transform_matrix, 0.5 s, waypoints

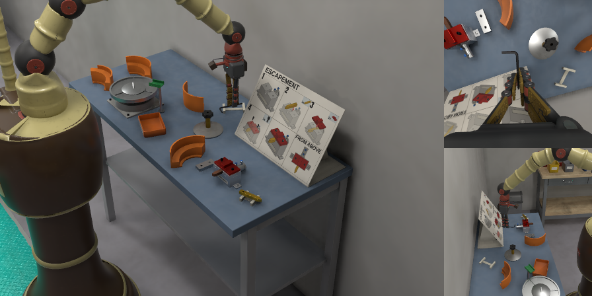R 687 -177 179, -1 0 -100, 19 98 0, 5. Base. Camera -355 -1879 1380, 41 71 -58, 86 -51 -1
matrix: -0.982 0.191 -0.005 0.687 0.191 0.982 -0.003 -0.177 0.005 -0.004 -1.000 0.179; gripper: 0.005
base: 0.000 0.000 0.000

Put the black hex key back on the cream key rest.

matrix: -0.931 0.364 -0.009 0.739 0.364 0.931 0.003 -0.034 0.009 0.000 -1.000 0.180; gripper: 0.000
